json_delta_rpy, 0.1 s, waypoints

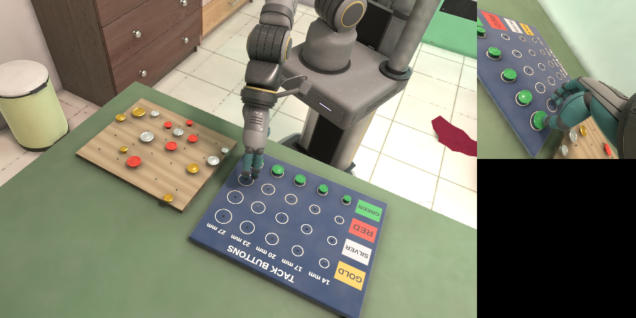R 525 189 37, 2 1 -100, 81 59 2, 32, tips 12 16 104, 20 61 106, 5 61 105. Base. Camera 863 470 553, -48 -45 -75, -74 66 7

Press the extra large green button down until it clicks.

{"arm": {"position": {"x": -1.0, "y": -0.7, "z": -4.4}, "rotation": {"roll": 0.5, "pitch": -0.1, "yaw": 0.2}, "thumb": {"thumb_x": 1.9, "thumb_y": 1.3, "thumb_z": 1.7}, "index": {"index_x": 0.0, "index_y": -0.6, "index_z": 0.0}, "middle": {"middle_x": 0.0, "middle_y": 0.2, "middle_z": 0.9}}, "base": {"forward": -0.6, "left": 0.4, "turn_left": 0.0}}
